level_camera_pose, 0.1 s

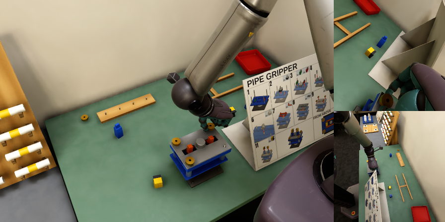R 135 682 574, -1 100 1, 84 0 55, 9, tips 15 29 124, 15 62 125, 7 44 65, -10 40 58, -21 40 53. Camera 807, 0 73 68, 100 0 0
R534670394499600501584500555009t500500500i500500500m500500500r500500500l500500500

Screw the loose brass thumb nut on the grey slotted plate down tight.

R533671393500600500600500491000t503516495i502487496m500500498r500501498l500501499
